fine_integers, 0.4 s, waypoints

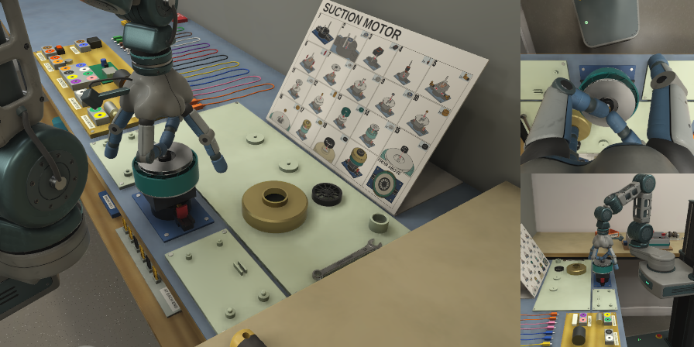R 375 -68 914, 0 0 -100, 84 55 0, 2, tips 0 -10 127, 97 0 156, 0 11 127, -97 0 156. Base. Camera 22 -642 1349, 58 57 -58, 71 -71 1
37465,-6804,91401,-14905,-27610,20,188,0,-975,12710,9700,0,15625,0,1113,12745,-9734,0,15597,0,0,0

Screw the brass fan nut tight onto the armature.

37466,-6806,91194,-15633,-27213,6,0,0,-778,12526,9691,0,15632,0,714,12403,-9756,0,15544,-7,0,1
